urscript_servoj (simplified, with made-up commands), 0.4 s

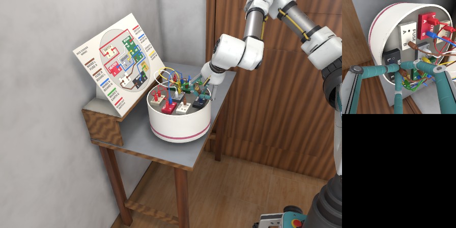R joints 139 33 -109 134 93 -96 138, 555 -147 956, 38 -38 -84, 60 -59 54, 5, tips 0 -6 197, 10 4 198, -9 4 198. Torso joints 198. Base. Camera 339 714 1553, 29 -73 -61, -94 -32 -7
servoj([2.4214, 0.5742, -1.9080, 2.3345, 1.6162, -1.6750, 2.4159])
rq_move(247)
set_thumb([0.000, -0.006, 0.197])
set_index([0.010, 0.004, 0.198])
set_middle([-0.009, 0.004, 0.198])
set_torso([0.198])
set_base([0.000, 0.000, 0.0000])

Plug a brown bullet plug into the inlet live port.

servoj([2.4008, 0.5759, -1.9211, 2.3447, 1.5883, -1.6654, 2.4295])
rq_move(251)
set_thumb([0.000, -0.004, 0.197])
set_index([-0.009, 0.001, 0.191])
set_middle([0.010, 0.000, 0.191])
set_base([0.000, 0.000, 0.0002])
